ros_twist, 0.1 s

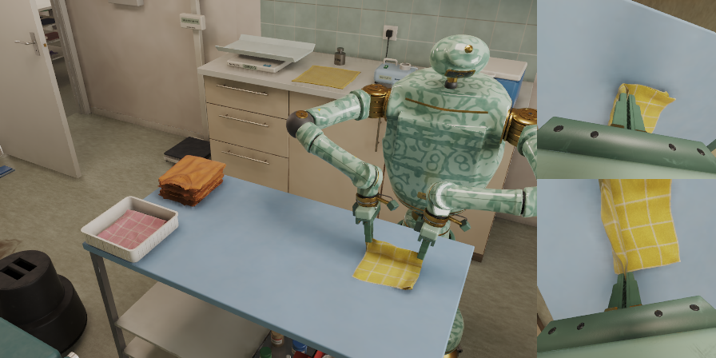R 449 -106 65, 9 16 -98, 99 3 10, 3. L 448 59 61, 10 -11 -99, 99 2 10, 2. Base. Camera 1611 196 1001, -74 -42 -52, -49 87 -2

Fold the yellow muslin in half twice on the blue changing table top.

right_twist: {linear: {x: -0.060, y: 0.002, z: -0.053}, angular: {x: -0.02, y: 0.04, z: -0.01}}
right_gripper: {position: 0.000}
left_twist: {linear: {x: -0.060, y: 0.000, z: -0.054}, angular: {x: -0.02, y: 0.08, z: -0.02}}
left_gripper: {position: 0.000}
cmd_vel: {linear: {x: 0.000, y: 0.000}, angular: {z: 0.00}}
